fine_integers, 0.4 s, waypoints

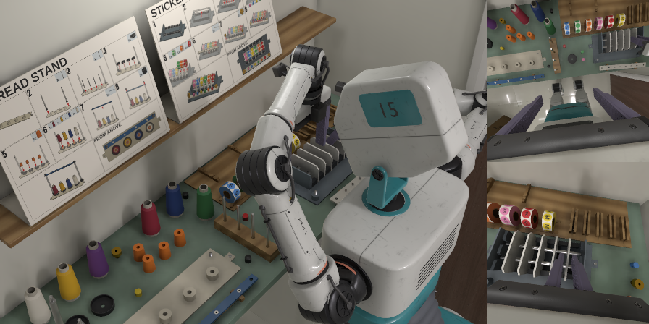R 465 -415 60, 47 0 -88, -1 -100 0, 20. L 305 -26 345, 0 0 -100, 0 -100 0, 128. Base. Camera -378 977 1382, 49 -57 -66, -77 -64 -2
46497,-41453,5970,30458,-102,7581,1979,30458,-2567,34520,31397,19,3,12800,0,0,0

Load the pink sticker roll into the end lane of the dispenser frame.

45150,-39694,10837,30331,2136,7027,1979,30416,-2558,34535,31395,15,13,12800,-1,0,0
